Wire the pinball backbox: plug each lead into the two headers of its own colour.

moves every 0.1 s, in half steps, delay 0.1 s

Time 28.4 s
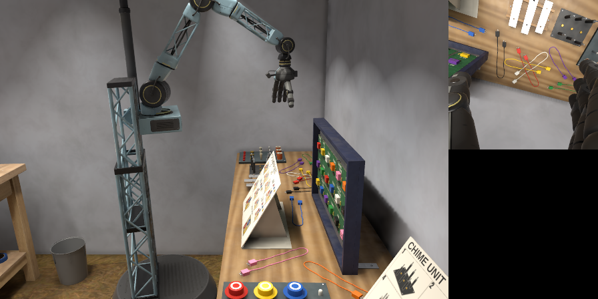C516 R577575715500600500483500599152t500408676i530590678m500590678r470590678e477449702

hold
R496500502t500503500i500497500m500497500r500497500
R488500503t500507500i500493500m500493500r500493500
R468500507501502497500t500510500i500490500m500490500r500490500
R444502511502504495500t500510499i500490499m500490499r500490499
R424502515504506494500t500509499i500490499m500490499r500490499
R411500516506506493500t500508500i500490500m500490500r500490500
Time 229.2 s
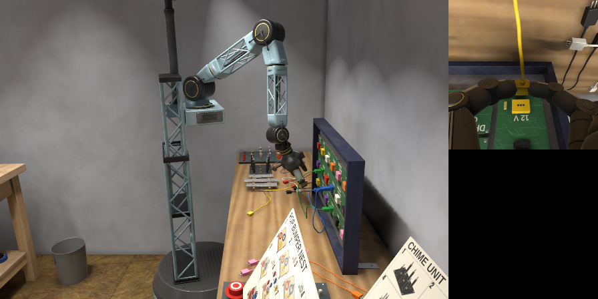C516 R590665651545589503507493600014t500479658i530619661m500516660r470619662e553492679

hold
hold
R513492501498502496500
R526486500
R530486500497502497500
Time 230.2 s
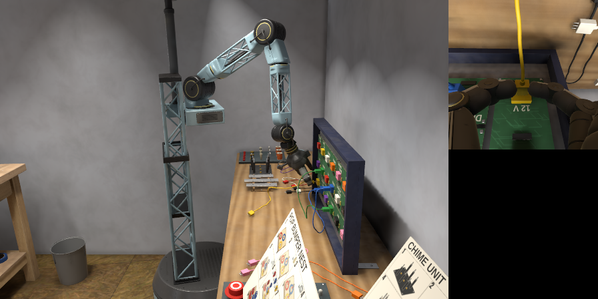C516 R597663651547588501508495600014t500479658i530619661m500516660r470619662e554491681

R511500500
R509500501
R508500499
hold
hold
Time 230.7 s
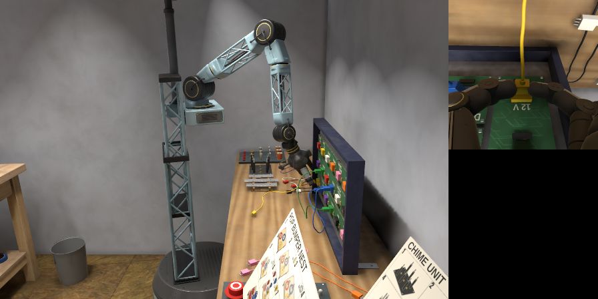C516 R598663651547588501508495600014t500479658i530619661m500516660r470619662e554491681

R504502500
Rt500504498i500505496m500494497r500505496
Rt500513493i500500501m500480488r500500501
Rt500521487i500492506m500468478r500493506
R504500500t500524485i500492506m500464474r500492506
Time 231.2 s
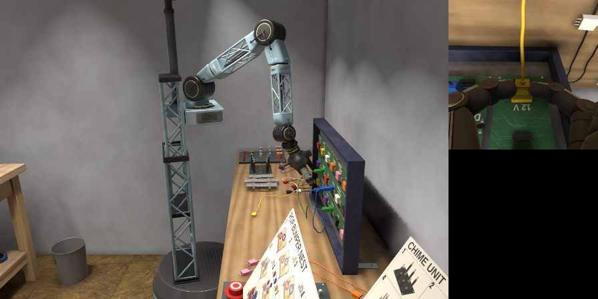C516 R598663651547588501508495600013t500480657i530621660m500516659r470621660e554491681

Ri500492506r500492506
Ri500492505r500492506
Ri500492505r500492505
Ri500492505r500492505
Ri500492505r500492505
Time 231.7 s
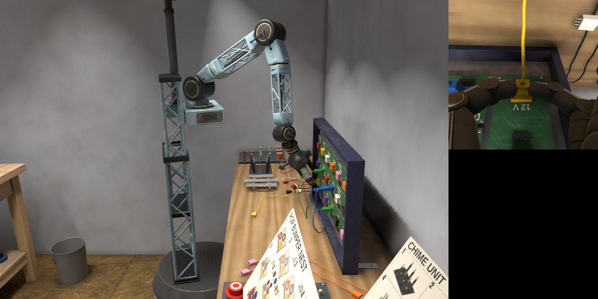C516 R598663651548588501507495600013t500480658i530607670m500516660r470612667e554492682

Ri500509494r500508494
Ri500520485r500517486
Rr500519484
Ri500514489r500516485
Rr500505495
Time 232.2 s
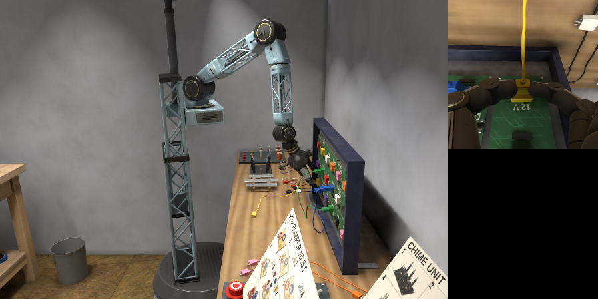C516 R598663651547588501508495600013t500480658i530622659m500516660r470627655e554491681

Rr500498502
Rr500495505
hold
hold
hold
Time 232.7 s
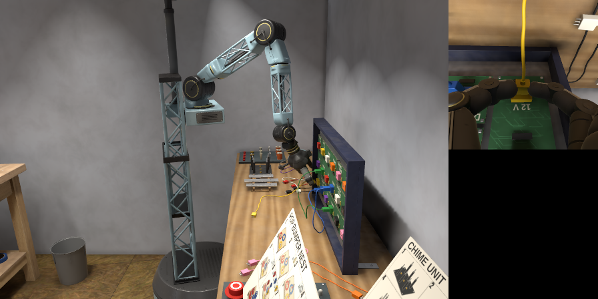C516 R598663651547588501508495600013t500480658i530627655m500516660r470626655e554491681

R508500499
R513500499
R514502498
R519502499
R521504498
R521504498
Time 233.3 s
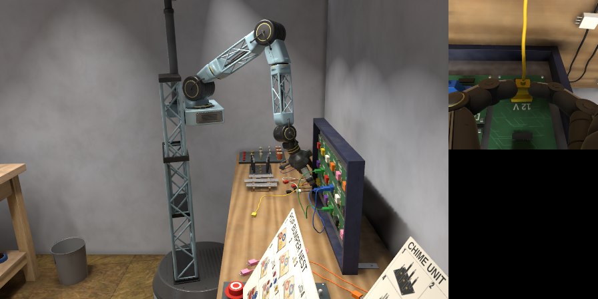C516 R599663651547588501508495600013t500480657i530627655m500517659r470626655e554492681

R523504499
R525504498
R525504498
Rr500499501
Rr500497503
